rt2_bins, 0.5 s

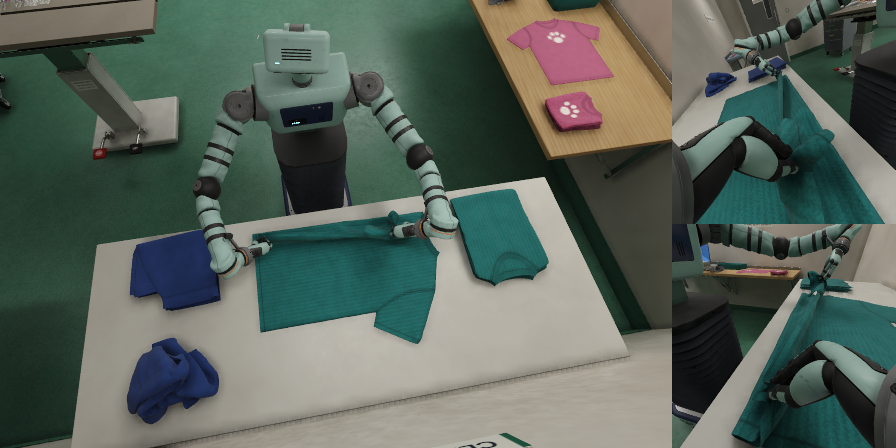R 512 -234 65, -67 1 -75, 13 99 -11, 0, tips 12 28 105, 18 41 105, 4 42 105. L 572 243 117, -44 0 -90, -15 99 7, 0, tips 13 -31 105, 18 -43 106, 3 -44 106. Base. Camera 930 -35 1147, -37 6 -93, 18 98 0

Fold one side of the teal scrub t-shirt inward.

0 128 128 127 127 129 128 255 128 128 128 128 128 128 128 128 128 129 128 127 128 128 128 255 128 128 128 128 128 128 128 128 128 128 128 128
